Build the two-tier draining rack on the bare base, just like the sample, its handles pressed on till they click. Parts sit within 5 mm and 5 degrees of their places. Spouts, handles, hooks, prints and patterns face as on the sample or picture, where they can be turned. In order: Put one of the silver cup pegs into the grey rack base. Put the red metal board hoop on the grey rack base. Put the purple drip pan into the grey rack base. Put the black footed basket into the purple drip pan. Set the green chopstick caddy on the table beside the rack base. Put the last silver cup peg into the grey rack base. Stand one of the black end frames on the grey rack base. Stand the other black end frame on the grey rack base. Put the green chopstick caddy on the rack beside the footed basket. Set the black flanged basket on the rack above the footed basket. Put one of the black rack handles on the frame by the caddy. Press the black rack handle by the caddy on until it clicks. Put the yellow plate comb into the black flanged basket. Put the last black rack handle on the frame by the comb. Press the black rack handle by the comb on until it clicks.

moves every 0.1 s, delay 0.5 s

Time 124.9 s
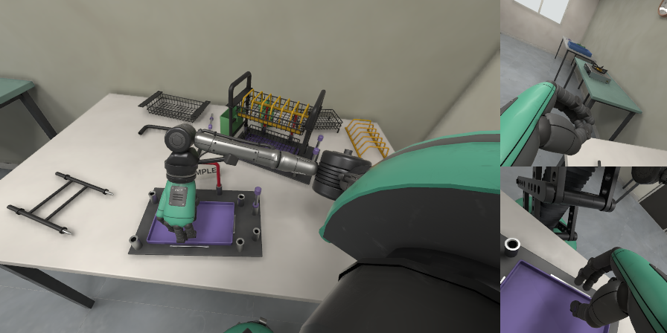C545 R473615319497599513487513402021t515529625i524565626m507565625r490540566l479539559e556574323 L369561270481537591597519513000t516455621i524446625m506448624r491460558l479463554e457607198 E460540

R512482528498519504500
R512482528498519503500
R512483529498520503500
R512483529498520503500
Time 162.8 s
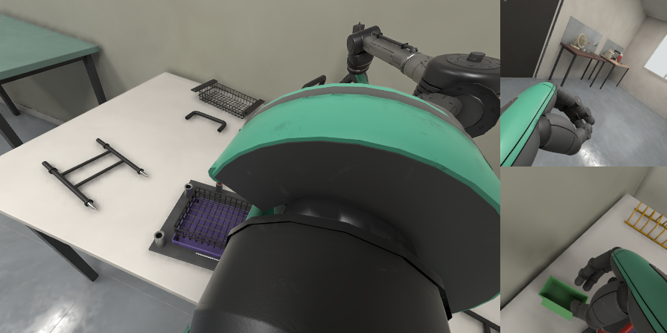C544 R599577428477591536596526496020t515529624i524565626m506565625r490540566l478539560e579525326 L361556179427537558567518572000t516455621i524446625m506448624r491460558l479463554e473604159 E431541

hold
R500500500
R500505500
R499512501500499500500
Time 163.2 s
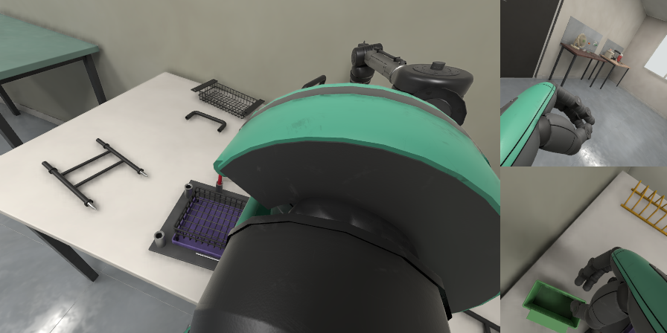C544 R603585427474591532594532488020t515529624i524565626m506565625r490540566l478539560e576528330 L361556179427537558567518572000t516455621i524446625m506448624r491460558l479463554e473604159 E431541

R499519503
R499523503501499500500
R499524502
R499521501
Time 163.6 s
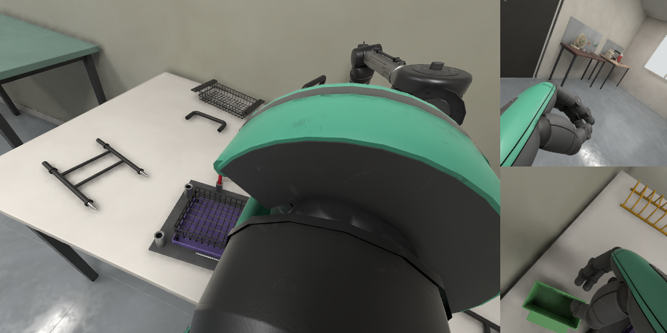C544 R604585427474591532594531488020t515529624i524565626m506565625r490540566l478539560e576528330 L361556179427537558567518572000t516455621i524446625m506448624r491460558l479463554e473604159 E431541

R499517501
R499515500
R499511500
R500505500
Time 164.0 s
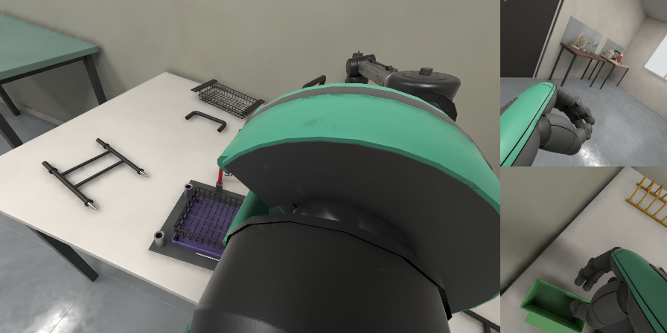C544 R603595428474591533594531489020t515529624i524565626m506565625r490540566l478539560e576532331 L361556179427537558567518572000t516455621i524446625m506448624r491460558l479463554e473604159 E431541

hold
hold
Rt500503500i500496499m500498500
Rt500505500i500494499m500495500
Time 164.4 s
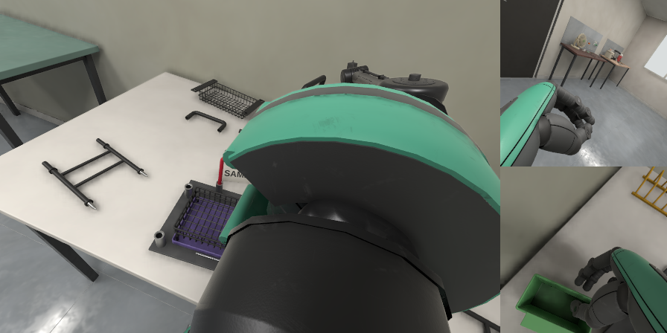C544 R603601428474591533594531489020t515529624i524565626m506565625r490540566l478539560e574534332 L361556179427537558567518572000t516455621i524446625m506448624r491460558l479463554e473604159 E431541

Ri500494500
R500500500t500504500i500496500m500495500
Rt500504500i500496500m500495500
Ri500495500m500495500
Rt500504500m500495500
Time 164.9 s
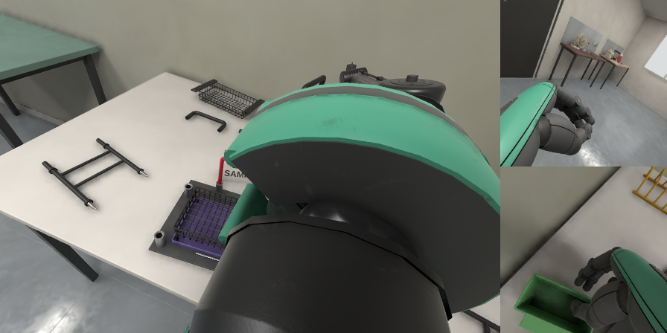C544 R603601429474591533594531489015t515531624i524561625m506563625r490540566l478539560e574535332 L361556179427537558567518572000t516455621i524446625m506448624r491460558l479463554e473604159 E431541

Rt500504500i500495500m500495500
Rt500500499i500498500m500499500
Rt501506498i499497499m499497498r500500499l500500499
Rt501513495i498495497m499495496r500500497l501500497
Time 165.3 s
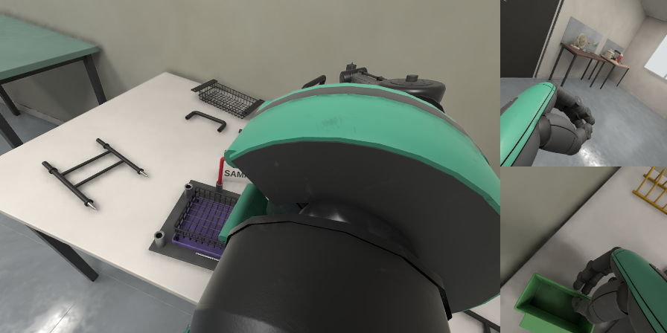C544 R603601429474591533594531489006t515536624i524557625m506557625r490540566l478539560e574535332 L361556179427537558567518572000t516455621i524446625m506448624r491460558l479463554e473604159 E431541

Rt502517494i498494497m499493496
Rr500500497
Ri499493497r500500497l501500498
Ri499492497l501500498
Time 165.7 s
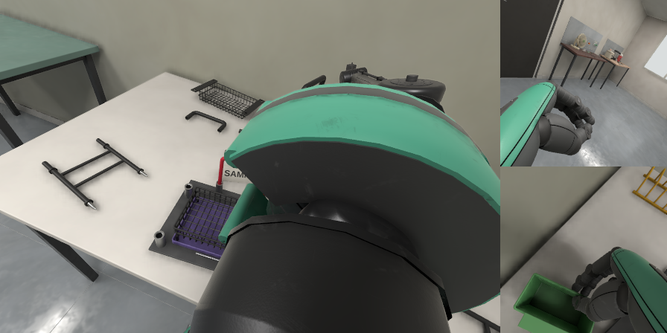C544 R603601429474591533594531489002t515537624i524553626m506554625r490540566l478539559e574535332 L361556179427537558567518572000t516455621i524446625m506448624r491460558l479463554e473604159 E431541

Rt501514495r500500497l500500498
Rr500500497l500500498
hold
Rl501499500
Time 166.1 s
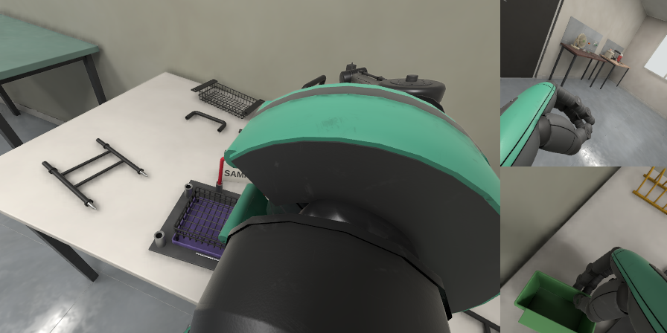C544 R603601429474591533594531489000t515539623i523553625m506553624r490540562l479539556e574535332 L361556179427537558567518572000t516455621i524446625m506448624r491460558l479463554e473604159 E431541

hold
hold
hold
hold
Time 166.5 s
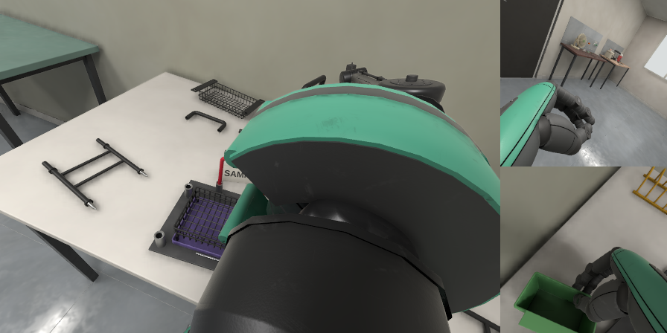C544 R603601429474591533594531489000t515539624i524552625m506553625r490540559l479539554e574535332 L361556179427537558567518572000t516455621i524446625m506448624r491460558l479463554e473604159 E431541

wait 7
R500500500
hold
R500500500
R500500500
hold
hold
R500493500
R500485500
R500477500
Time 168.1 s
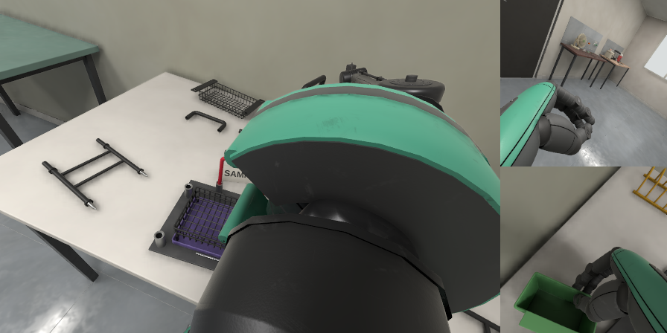C544 R603601429474591533594531489000t515539624i524552625m506553625r490540559l479539554e574535332 L361556179427537558567518572000t516455621i524446625m506448624r491460558l479463554e473604159 E431541

R501473499
R501475500
R500481500
R500490500
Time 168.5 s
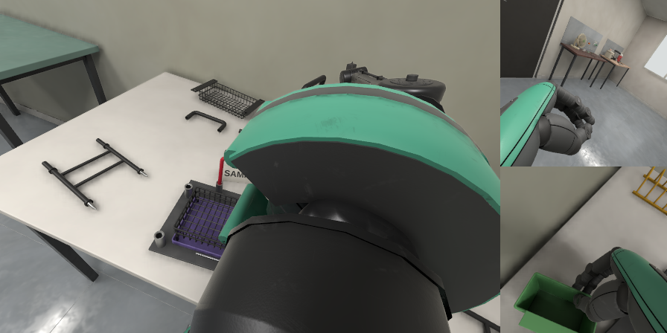C544 R603599429474591533594531489000t515539624i524552625m506553625r490540559l479539554e574534332 L361556179427537558567518572000t516455621i524446625m506448624r491460558l479463554e473604159 E431541

hold
hold
hold
R499497501500496500500
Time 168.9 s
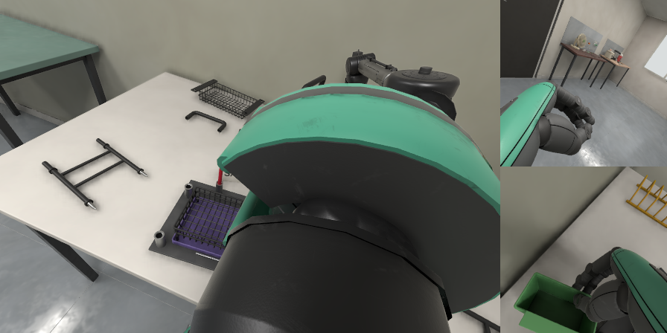C544 R603590429474591533594531489000t515539624i524552625m506553625r490540559l479539554e575530331 L361556179427537558567518572000t516455621i524446625m506448624r491460558l479463554e473604159 E431541

R497494501500493500500
R496491502500491500500
R496490502500489500500
R495488503500488500500
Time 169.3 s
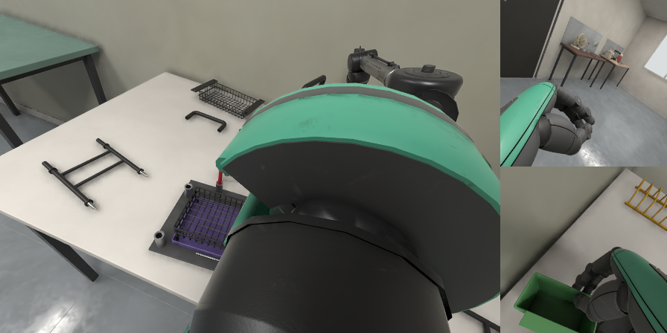C544 R603589429474591533594531489000t515539624i524552625m506553625r490540559l479539554e575530331 L361556179427537558567518572000t516455621i524446625m506448624r491460558l479463554e473604159 E431541

R494487504500487500500
R490485505501486500500
R486483506501485500500
R480479508501483499500
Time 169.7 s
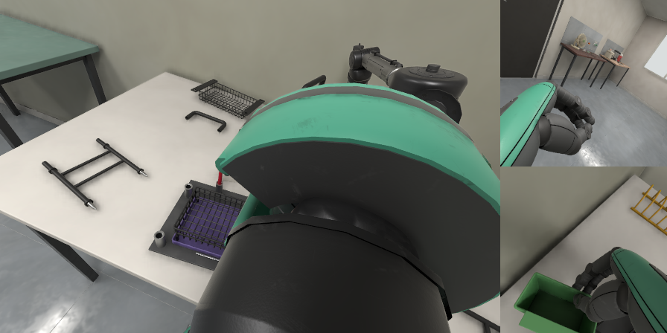C544 R602586429471591530595531498000t515539624i524552625m506553625r490540559l479539554e576529330 L361556179427537558567518572000t516455621i524446625m506448624r491460558l479463554e473604159 E431541

R475476510502482498500
R471474512502481498500
R468473512502481498500
R466474512502480498500
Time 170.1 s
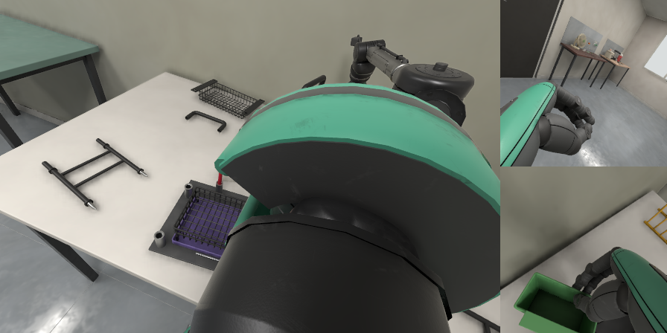C544 R598580431466591524593530519000t515539624i524552625m506553625r490540559l479539554e577528329 L361556179427537558567518572000t516455621i524446625m506448624r491460558l479463554e473604159 E431541

R465475512502480498500
R464477511501481498500
R463478510501481499500
R462480509501481499500
